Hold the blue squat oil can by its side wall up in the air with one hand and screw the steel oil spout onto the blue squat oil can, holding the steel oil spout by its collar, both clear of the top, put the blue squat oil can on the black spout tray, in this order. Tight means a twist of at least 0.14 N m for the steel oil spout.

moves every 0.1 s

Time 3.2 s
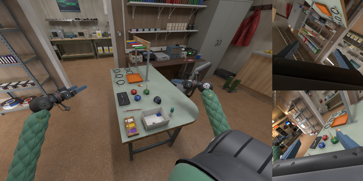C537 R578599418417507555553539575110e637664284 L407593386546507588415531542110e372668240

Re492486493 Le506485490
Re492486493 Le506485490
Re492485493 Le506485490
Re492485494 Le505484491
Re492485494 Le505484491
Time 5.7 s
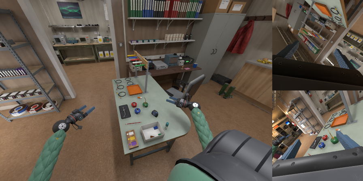C537 R578649418417507555553539575110e619678266 L407643386546507588415531542110e383678218

hold
Re499496503 Le501495502
hold
R500497499 L499497499
hold
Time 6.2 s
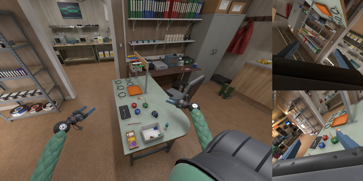C537 R578651418417507555553539575110e618678266 L407645386546507589415531542110e384679217

hold
hold
hold
L502497500501500499500
L508494504502501498500e502498508
L517490510504502496500e501497514
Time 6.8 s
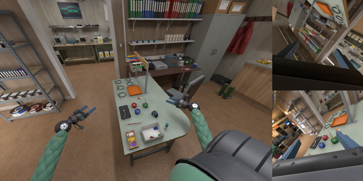C537 R578651418417507555553539575110e618679266 L409644388547505588416532543110e384679218

L525486516506502493500e501497521
L531484521507502491500e501498526
L537479524507502490500e501496531
L542478527507501488500e502495536
L545480529507500487500e503493539
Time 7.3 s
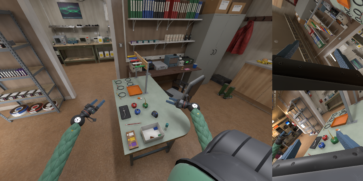C537 R578651418417507555553539575110e618678266 L428635401548485586424541550110e384677231

L547482532505499486500e504491543
L548485533503498487500e505489546
L549491533500497487500e505488548
L551498534497496488500e505485549
L548507532494495491500e505482548
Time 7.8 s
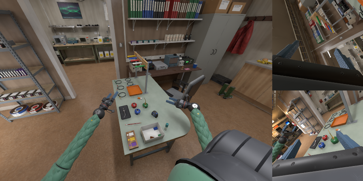C537 R578651418417507555553539575110e618678265 L454632420539474588433557547110e386671254

L546514530491494494500e505479548
L543523527488493496500e504478546
L540529523487492499500e503476545
L535533518486493502500e503475542
L529536514485493504500e503475539
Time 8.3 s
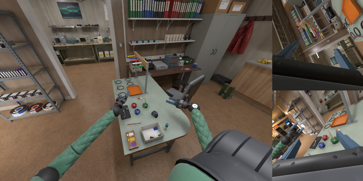C537 R577651418417507555553539575110e618678265 L475647433526493596430567524110e388661276

L524537511485493506500e503476536
L518535507486494507500e504477533
L513531504488495507500e503479528
L509525501490496506500e504483523
L505520499492497505500e504486518
